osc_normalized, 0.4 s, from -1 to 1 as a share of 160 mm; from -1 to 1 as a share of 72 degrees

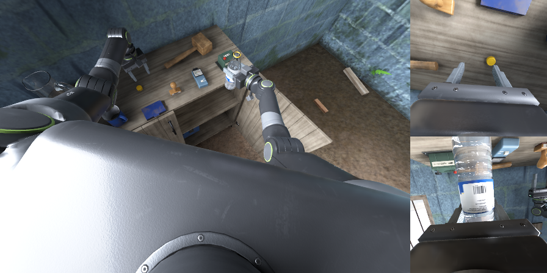R 698 36 1012, 63 75 -21, -76 65 0, 60. L 602 473 946, 5 -1 -100, -77 63 -4, 66. Camera 113 16 1600, 35 9 -93, 24 -97 0

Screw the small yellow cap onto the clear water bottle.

[0.000, 0.000, 0.000, 0.000, 0.000, 0.000, 0.03, -0.126, 0.201, -0.049, 0.005, 0.034, 0.113, -0.20]
